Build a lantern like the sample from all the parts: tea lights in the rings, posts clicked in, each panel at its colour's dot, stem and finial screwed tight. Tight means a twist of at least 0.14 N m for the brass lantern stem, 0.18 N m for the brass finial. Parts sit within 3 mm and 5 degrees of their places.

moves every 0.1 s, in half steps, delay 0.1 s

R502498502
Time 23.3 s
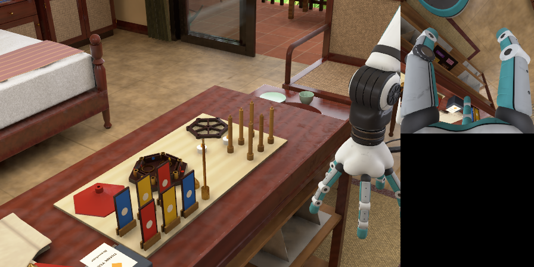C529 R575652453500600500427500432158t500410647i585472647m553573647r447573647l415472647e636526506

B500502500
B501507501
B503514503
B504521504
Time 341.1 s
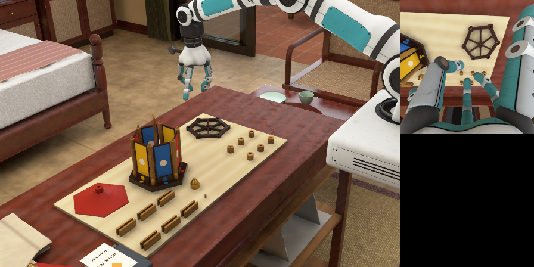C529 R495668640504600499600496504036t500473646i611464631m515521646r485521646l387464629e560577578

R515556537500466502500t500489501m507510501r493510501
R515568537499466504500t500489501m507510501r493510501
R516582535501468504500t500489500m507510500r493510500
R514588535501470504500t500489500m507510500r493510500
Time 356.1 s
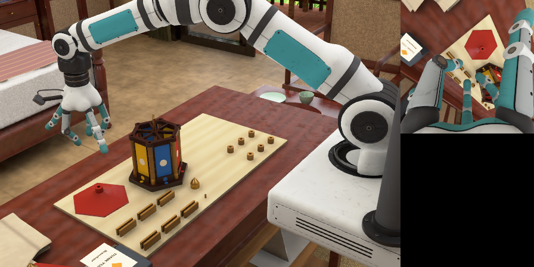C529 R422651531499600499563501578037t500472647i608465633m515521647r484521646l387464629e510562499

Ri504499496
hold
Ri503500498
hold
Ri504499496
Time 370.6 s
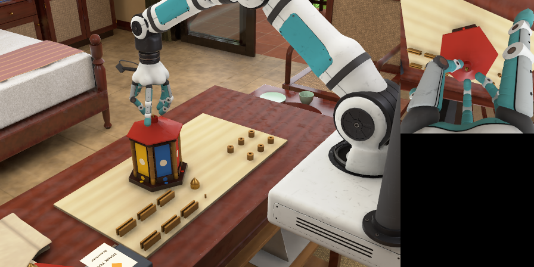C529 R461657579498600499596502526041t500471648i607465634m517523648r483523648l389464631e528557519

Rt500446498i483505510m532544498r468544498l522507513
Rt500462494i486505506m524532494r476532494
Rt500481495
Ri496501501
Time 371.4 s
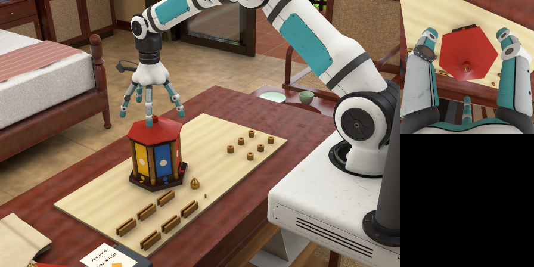C529 R461657579498600499596502527158t500410647i585472646m553572647r447572647l414472647e528557519

R504488501500480500500t500509500i491503500m495493500r505493500l508503500
R506490499500474500500t500510500i490504500m494492500r506492500l509503500
R507492497502468500500t500509500i490503500m494492500r506492500l510503500
R507494495502464500500i490503500m493492500r506492500l510503500
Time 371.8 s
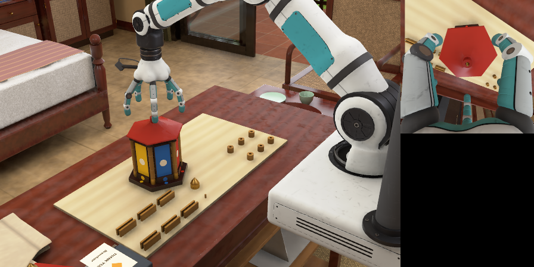C529 R463654578498600500589502545139t500423647i574476647m546563647r454563647l426476647e530554518

R507496495502464500500t500505500i490503500m493491500r506491500l510503500
R509498496500464500500t500505500i490503500m493491500r506491500l510503500
R509498496500462500500t500506500i490504500m494491500r506491500l510503500
R509498498502462502500t500507500i490504500m494491500r507491500l510503500
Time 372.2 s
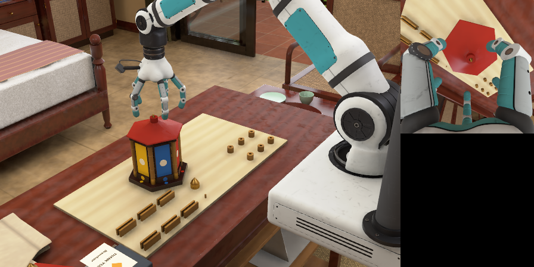C529 R465653577498600500575502566120t500429647i563479647m539554647r460554647l436479647e531551516

R509500496502464502500t500508500i490504500m493491500r507491500l510504500
R509500496502464500500t500508500i489503500m493491500r507491500l511504500
R509500496502464500500t500509500i489503500m493491500r507491500l511504500
R507500497502464500500t500509500i489503500m493490500r507491500l511503500
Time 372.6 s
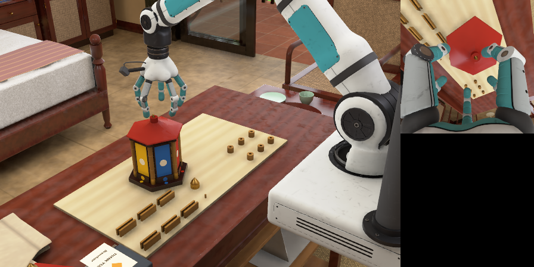C529 R468652575496600501553501584096t500438647i551484647m531543647r468543647l448483647e534549515

R509500498502464500500t500508500i489504500m493490500r507491500l511503500
R509502496502462500500t500509500i488504500m493490500r507490500l511504500
R509504496502462500500t500510499i488504499m493490499r507490499l512504499
R509502496502464500500t500511499i488504499m493490499r507490499l512504499
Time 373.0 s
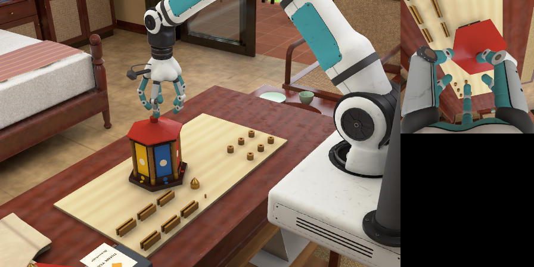C529 R470652573495600502524500597067t500451647i536488647m522530647r477531647l463488647e536546513

R509502496502464498500t500511500i494502500m497495500r503495500l511503500
R509502496502464498500t500511500i495501500m497496500r503496500l505501500
R509504496502464500500t500511500i496501500m498497500r503496500l504501500
R509502496502464500500t500511500i497501500
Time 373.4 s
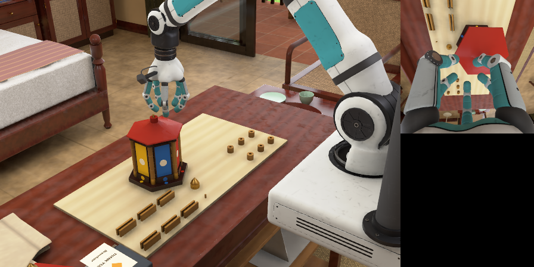C529 R473651572495600502500498600050t500463647i529490647m518525647r481525647l472490647e537544512

R509504496502464500500t500506498i490503497m494492497r506492497l510504497
R509504496502462500500t500501500i499500500m499499500r501499500l501501500
R509504496502462500500t500502500
R509504496504464499500t500506498i494502497m497496497r504495497l505502497
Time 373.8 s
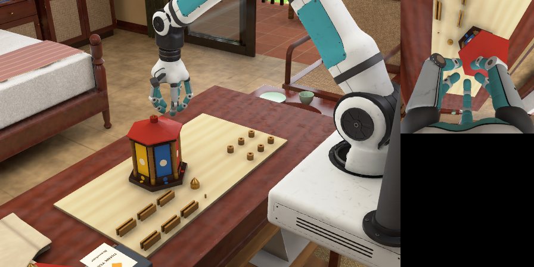C529 R475652570494600502471496596037t500470646i524492646m515520645r485520646l477493646e539542510

R509504496504464499500t500500501i502500501m501502501r499502501l498499501
R507504495502464500500t500500501
R509506496502464500500m503504502r497504502
R509506496502464498500
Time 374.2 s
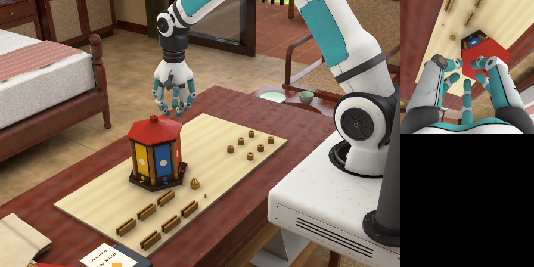C529 R478652568493600503446493584038t500472647i525492646m515522646r485522646l475492646e541540509

R509506496504464499500
R509506496504462499500
R509506496504462499500
R509508496502464498500
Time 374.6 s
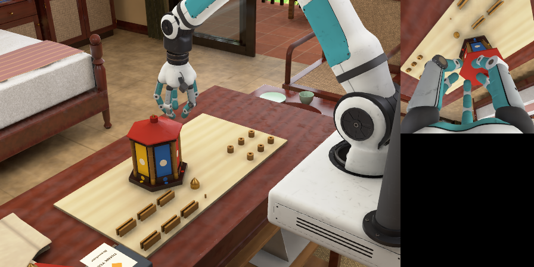C529 R480653567493600505422491562040t500472647i526492647m517523646r484522647l474492647e543538507

R509508496502464500500
R509508496504464501500
R509508496504464499500
R509508496504464499500
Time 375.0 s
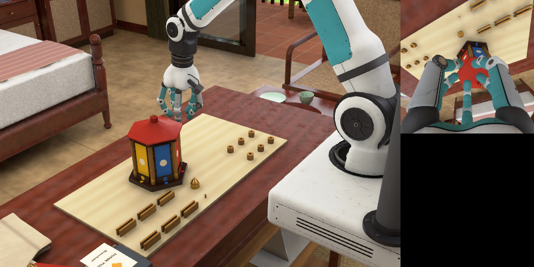C529 R483654565491599505409490541040t500472647i526492647m517523646r484522647l474492647e545537506

R509508496504464499500
R509508494502464498500
R509510494502462498500
R509510496504462499500
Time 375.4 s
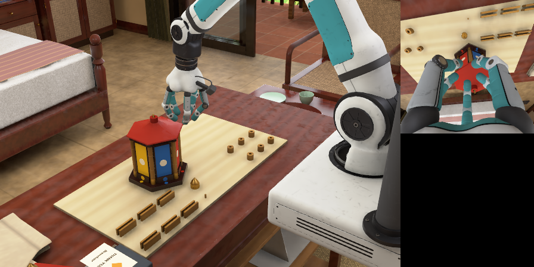C529 R485655563491599505401490514040t500472647i526492647m517523646r484522647l474492647e546536505

R509512496504464499500
R509512496504464499500
R509514496504464499500
R509514496504464499500
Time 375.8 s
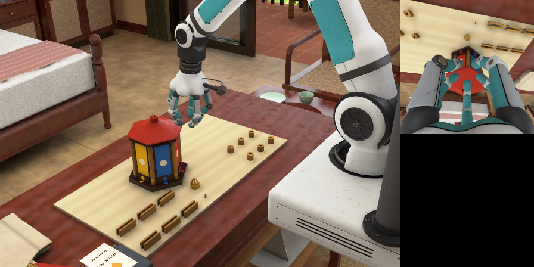C529 R487657562490599506402491485040t500472647i526492647m517523646r484522647l474492647e547535504

R509516496504464499500
R509516496504466499500
R504510499502480498500
hold
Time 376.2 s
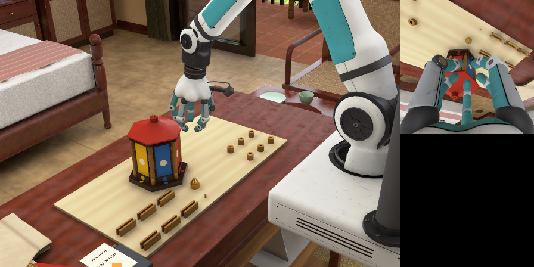C529 R490660560489599507408493460040t500472647i526492647m517523646r484522647l474492647e548535503

hold
R502512500502484498500
R507520497504468499500
R509528494504464499500
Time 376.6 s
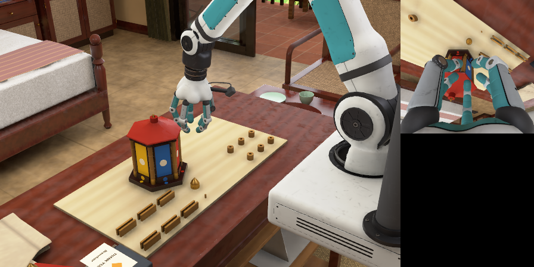C529 R491662560489599507414494449040t500472647i526492647m517523646r484522647l474492647e548535504

R509536496504464499500
R509562498504472499500
R504586499504480499500
R500602500
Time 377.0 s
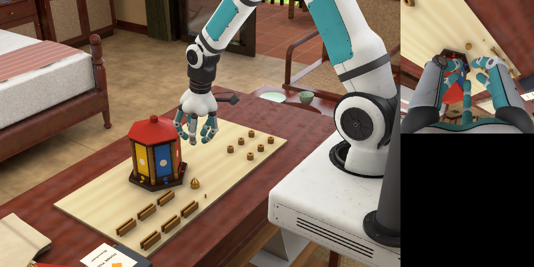C529 R493674558488599508427497431040t500472647i526492647m517523646r484522647l474492647e544539508

R498606502
R500600502
R500586502
R498562502
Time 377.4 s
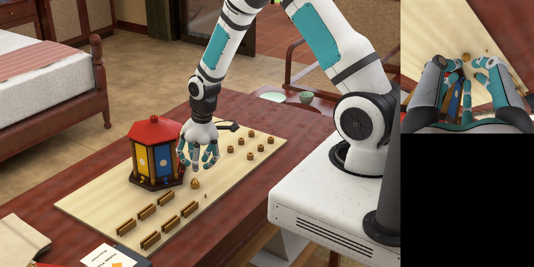C529 R493694558489599508428497431040t500472647i526492647m517523646r484522647l474492647e537547515

R498540502
R498522502
hold
hold
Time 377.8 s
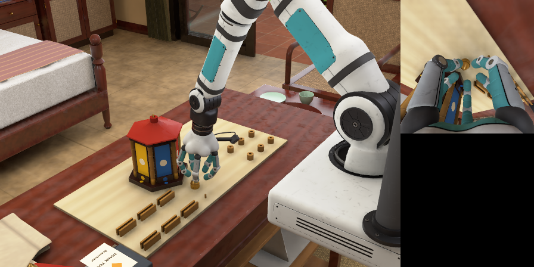C529 R493701558488599508428497431040t500472647i526492647m517523646r484522647l474492647e533553519

hold
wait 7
R495510507498498500500
R490518510
R488524512
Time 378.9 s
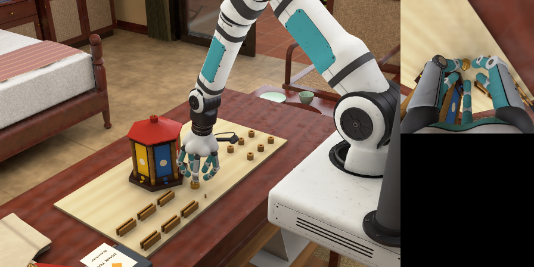C529 R492702559488599507428497430040t500472647i526492647m517523646r484522647l474492647e532553520

R486524512498500498500
R490526508
R493524505498500498500
R495522503498500498500
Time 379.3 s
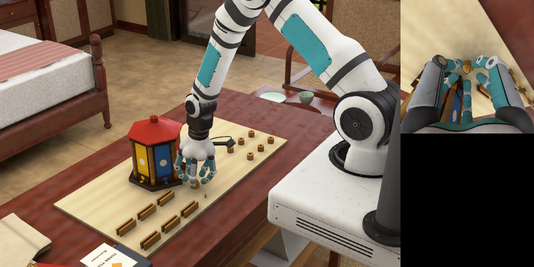C529 R490707560490599506428497430040t500472647i526492647m517523646r484522647l474492647e530558523

R495520503497500495500
R497518504497500495500
R495516503497500495500
R498514502497500495500
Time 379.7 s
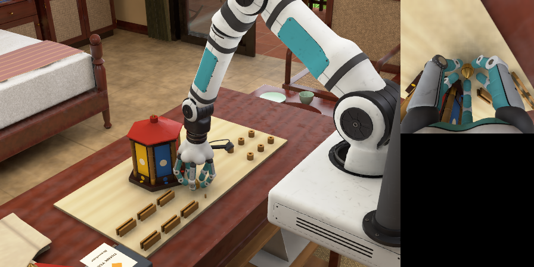C529 R490710561493600504428498430040t500472647i526492647m517523646r484522647l474492647e528562524

R498512502497500495500
hold
hold
hold
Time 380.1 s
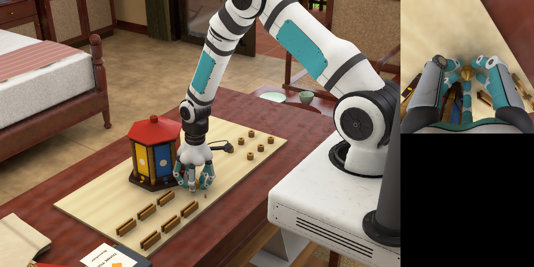C529 R490711561495600503428498430040t500472647i526492647m517523646r484522647l474492647e526564525

Rt500504500i496501500m498497500r502497500l504501500
Rt500506500i495502500m497496500r503496500l505502500
Rt500506500i494502500r503496500l506502500
Rt500506500i494502500m497496500r503496500l506502500
Rt500506500i494502500m497496500r503496500l506502500
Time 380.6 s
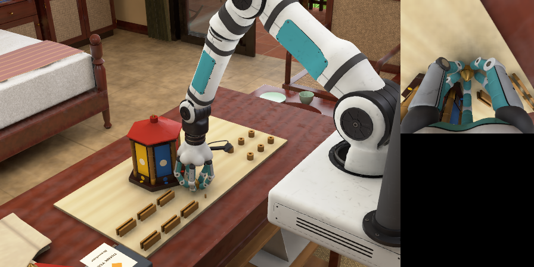C529 R490711561495600503428498430029t500479647i521494647m514519647r487519647l479493647e526564525

Rt500506499i494502499m497496500r503496500l506502499
Rt500500499i498500499m497496500r502497500l501500499
Rt500505497i493502496m497495497r504494497l508502496
Rt500512494i485505491m492488492r509487491l516505491
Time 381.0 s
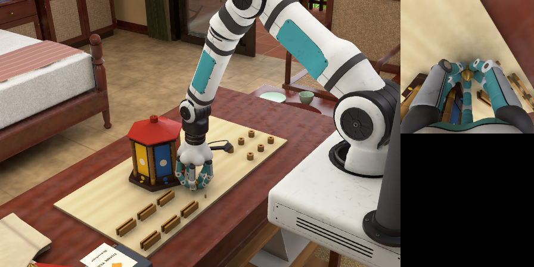C529 R490711561495600503428498430025t500480647i519494648m512517648r488517648l480494648e526563525

Rt500518491i478507486m487483487r513482486l524507486
Rt500518491i477507486m487482487r514481486l524507485
hold
hold
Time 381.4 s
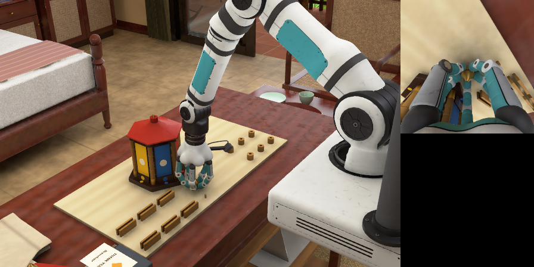C529 R490711561495600503428498430022t500482647i517495646m512516646r489516646l482495647e526564525

R504494501
R509484496502500502500
R514478490
R519472487500500500500m486483487l524505485
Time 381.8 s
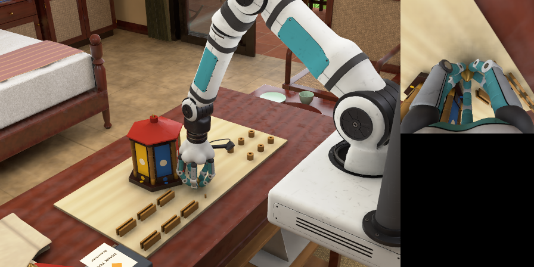C529 R492709560494600504428498430022t500482647i517495646m512516646r489516646l482495647e528561524

R523466486498500498500
R525460486
R513442494498498498500
R497422504498492498500
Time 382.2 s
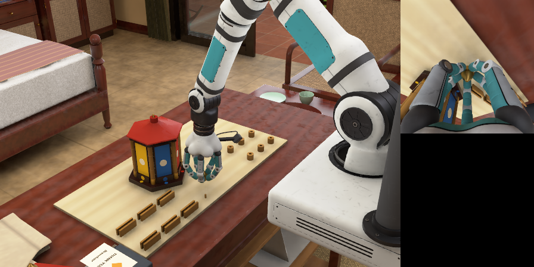C529 R497698556495600503429499430022t500482647i517495646m512516646r489516646l482495647e534551518

R484408511498484498500
R475404516500474500500
R470414521500468498500
R467426524498464498500
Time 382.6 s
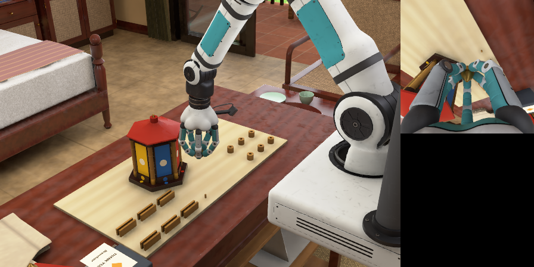C529 R493679558495600503440499420022t500482647i517495646m511516646r489516646l482495647e540543512

R465440524498462498500
R465450524498464498500
R465458524498464498500
R465464524498462500500t500517490i479507487l524504485
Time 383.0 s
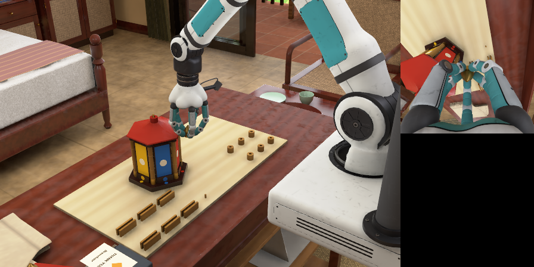C529 R486666563496600501464499407022t500482647i517495646m511516646r489516646l482495647e541541510

R465468524500462500500
R465472524500462500500
R465476522498464500500
R465478524498464500500
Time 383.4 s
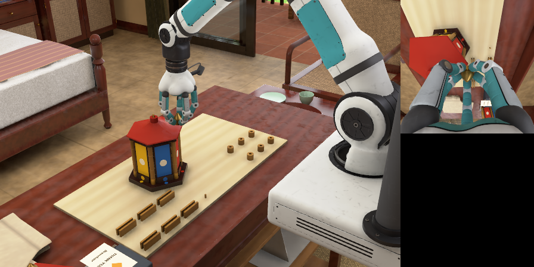C529 R478658568497600499496499400022t500482647i517495646m511516646r488516646l482494647e539543512

R465482524500462500500
R465484524500462500500
R465486524498464500500
R465488524498464500500
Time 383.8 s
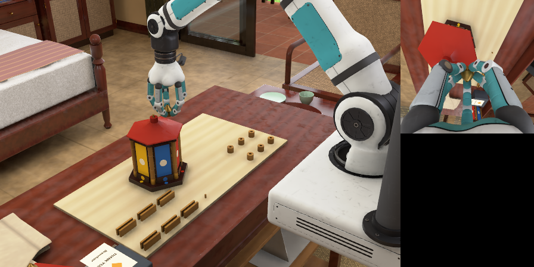C529 R471653573498600497524498403022t500482647i517495646m511516646r488516646l482494647e535548514

R465494524500464502500
R467498524500464502500
R469502523498466500500
R472506521500472500500
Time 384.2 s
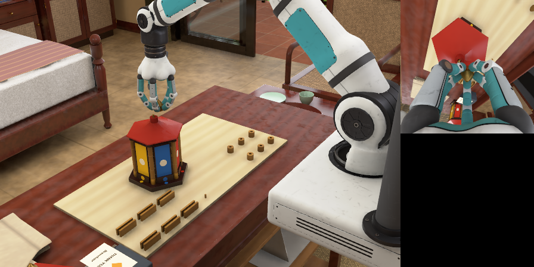C529 R465652577498600496547497412022t500482647i517495646m511516646r488516646l482494647e532552517

R479512516500480502500
R488516510500488502500
R493512507500494500500
Ri479505488r514482486l524504486
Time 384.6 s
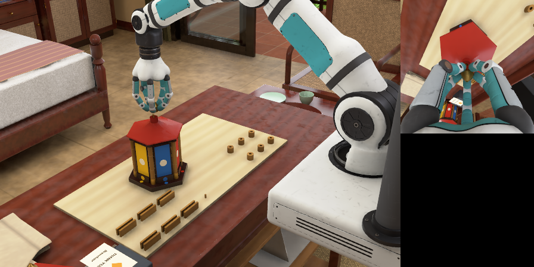C529 R462654579498600496559497419022t500482647i517495646m511516646r488516646l482494647e528557520

hold
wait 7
R497502506
hold
hold
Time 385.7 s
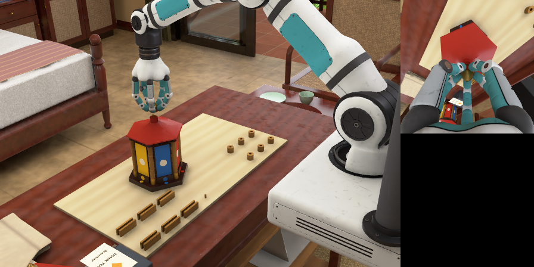C529 R462654579498600496559497419022t500482647i517494647m511516646r489516646l482494647e528557520

hold
R495504503
R495506503502500500500
R495508503
R495508503502500498500
R495510503
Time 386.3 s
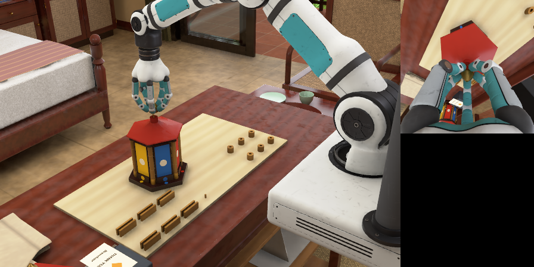C529 R462655579498600497559498419022t500482647i517494647m511516646r489516646l482494647e528557520

R495512503
R497514504
R497514504
hold
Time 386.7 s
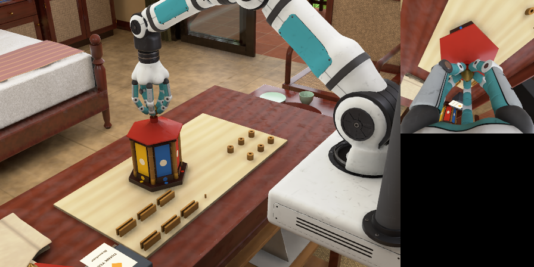C529 R461657579499600497559499419022t500482647i517494647m511516646r489516646l482494647e527558520

R497508504500500500500
hold
hold
R499504504
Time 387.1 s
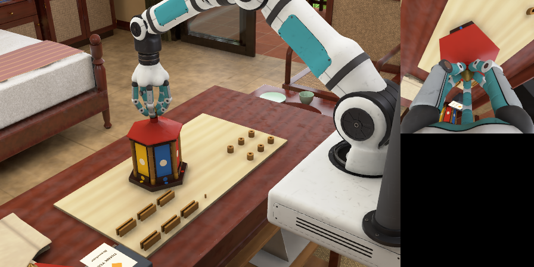C529 R461658579499600498559499419021t500482647i517494647m511516646r489515646l482494647e527558520

R499506504
R498506502
R498504502502500498500
R498504502503500496500
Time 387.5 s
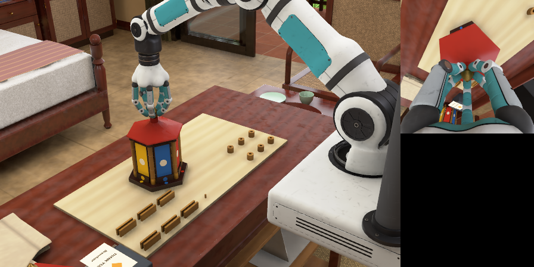C529 R461659579499600498559500419021t500482647i517494647m511516646r489515646l482494647e527558520

R498504502503500496500
hold
hold
R500504502500532498500
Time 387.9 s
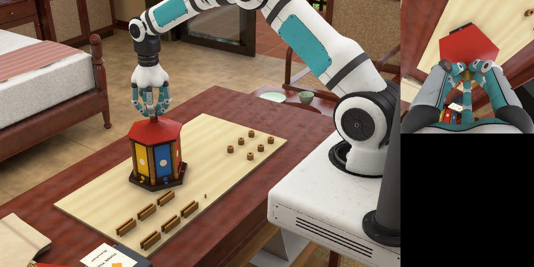C529 R461659579500600500559500419021t500482647i517494647m511516646r489515646l482494647e527557519

R500504502500566498500
R498504502500586500500
R500504502500598500500
R500504502498604498500
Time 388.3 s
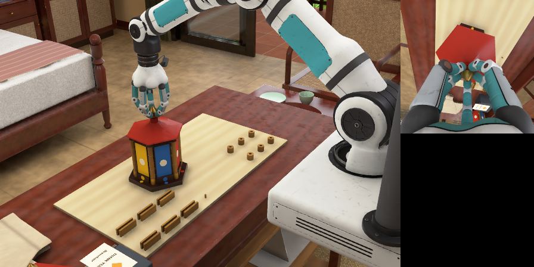C529 R461659579499600501512501401021t500482647i517494647m512515646r489515646l482494647e527557519

R498504502498604498500
R498504502500604498500
R498504502500604500500t500518489i479508487m487483487r513482487
R497504504498604500500
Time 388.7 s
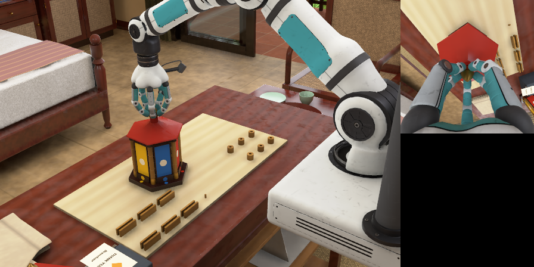C529 R461659579500600501438501421021t500482647i517494647m512515646r489515646l482494647e527557519

R497504504498604500500
R498504502500602500500
R498502502500602500500
R497502504498604500500
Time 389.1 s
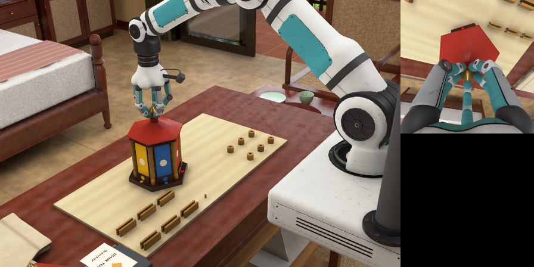C529 R461659579500600501401500488021t500482647i517494647m512515646r489516646l482494647e527557519

R497504504498604500500
R497502504500602500500
R497502504500602500500
R497502504500604500500
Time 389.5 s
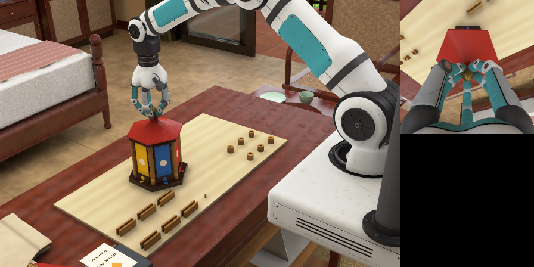C529 R461659579500600500421500561021t500482647i518494647m512515646r489516646l482494647e527557519

R497502504500604500500
R497502504500602500500
R497502504500602500500
R497502504500604500500
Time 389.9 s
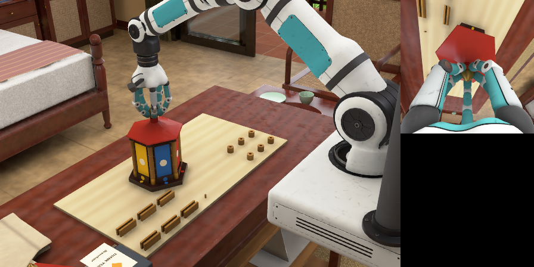C529 R461659579501600500487500599022t500482647i518494647m512516646r489516646l482494647e527558519

R497502504500604500500
R499502504500602500500
R499502504500602500500i478507487m485483487r512482487
R499502504502604500500
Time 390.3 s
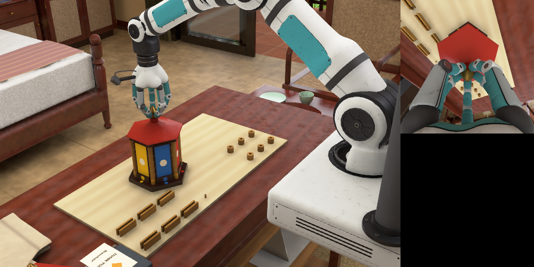C529 R461659579501600499568500573022t500482647i518494647m512515646r489516646l482494647e527558519

R499502504502604500500
R499502504500602500500
R499502504500602500500
R499502504500602500500
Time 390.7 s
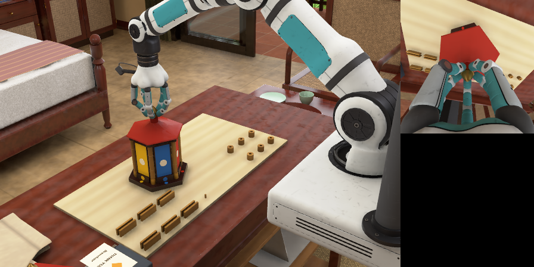C529 R461659579500600500600500503021t500482647i518494647m512516646r489515646l482494647e527558519

R499502504500596500500
R500502502500584498500
R500502502500554498500
R497502504500522500500
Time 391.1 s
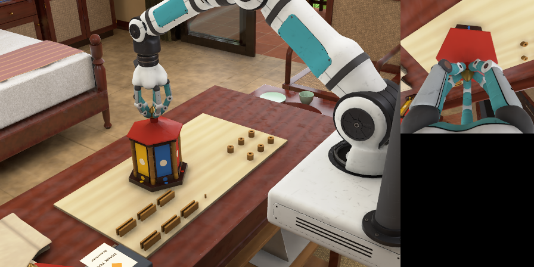C529 R461659579500600500585500447021t500482647i518494647m512516646r489515646l482494647e527557519

hold
R500502502
hold
Rt500516491i480507488m487484488r511484489l521503488
Rt500507496i491503495m494493495r505492495l510502495
Rt500499500i500500501m500500501r501500500l501500500
Ri501500500m500501500r500501500l499500500
